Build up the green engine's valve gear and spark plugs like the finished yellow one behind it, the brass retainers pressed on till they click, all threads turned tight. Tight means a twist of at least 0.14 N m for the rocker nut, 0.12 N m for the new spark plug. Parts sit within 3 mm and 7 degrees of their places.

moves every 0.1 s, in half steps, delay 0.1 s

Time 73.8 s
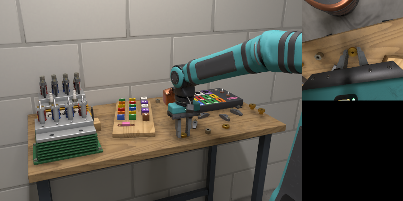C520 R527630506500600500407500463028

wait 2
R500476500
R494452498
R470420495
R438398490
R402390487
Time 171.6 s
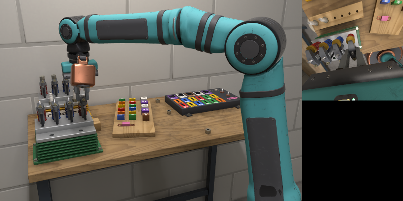C520 R439589493500600500593500536020

hold
R504498499
hold
R502496499
hold
hold
R502496499
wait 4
R502496499500500500510
hold
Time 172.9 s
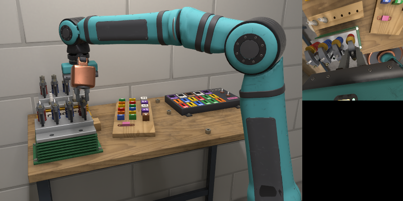C520 R439589493500600500593500536020

hold
hold
R504476499
R506454500499500502506
R510434503
R519428512
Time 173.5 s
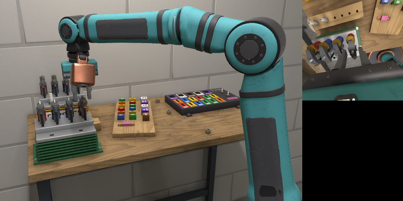C520 R439586493500600500593500536036

R540446533500504500500
R568472558500508500500
R596506583500512500500
R616530599500516500500
R627548607500516500500
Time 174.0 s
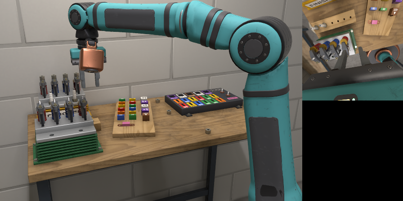C520 R448579500500600500594500533036

R629560612500518500500
R631564612501516498500
R633566613501518498500
R633566613502518499500
R633566613502518499500
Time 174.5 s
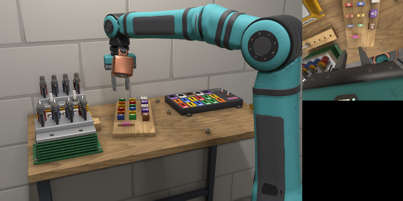C520 R472590522500600499597501523036

R633566615502516499500
R633566615501516498500
R633568615500516500500
R631568612500516500500
R622568603502516499500
